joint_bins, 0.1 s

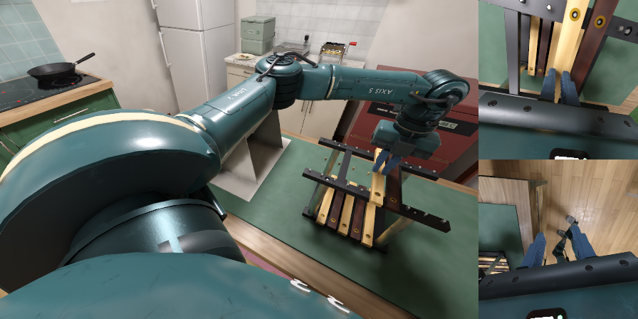R joints 141 74 -127 107 -74 98 -103, 386 -391 322, 0 1 -100, -73 -68 0, 46. L joints 93 26 -94 68 -87 89 68, 574 160 215, 0 0 -100, 44 -90 0, 11. Torso joints 476. Base. Head 57 43. Camera 72 69 570, 40 62 -68, 84 -54 0

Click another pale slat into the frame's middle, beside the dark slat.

128 127 128 127 128 128 128 106 127 128 128 127 128 127 127 25 128 128 128 128 128 128
